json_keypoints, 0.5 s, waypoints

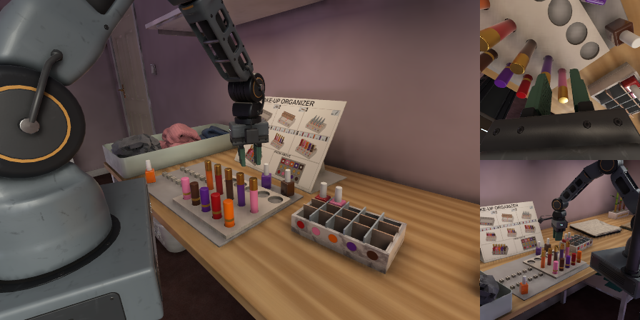R 448 227 138, 0 0 -100, 98 -22 0, 30. Base. Camera 196 -352 358, 34 88 -33, 93 -38 -5
{"arm": {"points": [447.3, 227.1, 258.1, 423.3, 232.0, 138.0, 471.9, 221.2, 138.2]}, "base": [0.0, 0.0, 0.000]}

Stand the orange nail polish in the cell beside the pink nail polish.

{"arm": {"points": [323.7, 374.7, 263.1, 299.8, 382.0, 143.1, 347.6, 367.7, 143.1]}}
